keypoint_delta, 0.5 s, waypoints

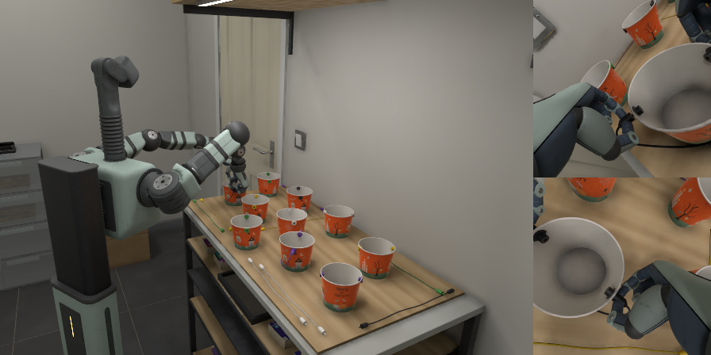R -127 592 1560, -55 81 18, 83 56 -1, 2, tips 13 28 90, 16 46 92, 5 38 53, -8 36 47. L -127 592 1697, 9 98 -17, -99 8 -9, 1, tips 15 -28 90, 16 -46 92, 5 -38 53, -9 -37 47. Base. Camera 677, 1 32 95, 100 -2 0

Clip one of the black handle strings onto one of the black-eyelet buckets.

R501501506501500499493496500t505515494i504484488m500500500r500500500 L479506491554493500544487499t504484492i504516488m500500500r500500500 B500500500
